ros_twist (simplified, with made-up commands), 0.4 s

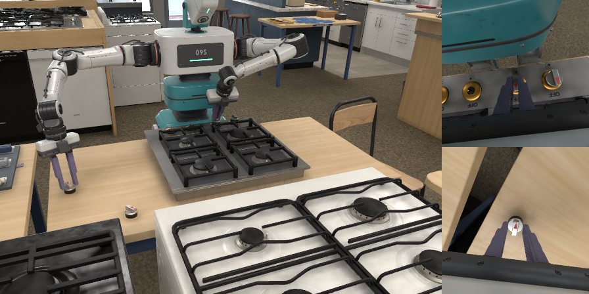R 471 -573 832, 15 7 -99, -42 91 0, 34. L 186 57 893, -50 -1 -86, -2 100 0, 11. Base. Camera 1678 -459 1529, -84 30 -45, 33 94 2

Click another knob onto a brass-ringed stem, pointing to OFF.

right_twist: {linear: {x: 0.000, y: 0.000, z: 0.001}, angular: {x: 0.00, y: 0.00, z: 0.00}}
right_gripper: {position: 0.000}
left_twist: {linear: {x: 0.000, y: 0.000, z: -0.003}, angular: {x: 0.00, y: 0.01, z: 0.00}}
left_gripper: {position: 0.023}
cmd_vel: {linear: {x: 0.000, y: 0.000}, angular: {z: 0.000}}
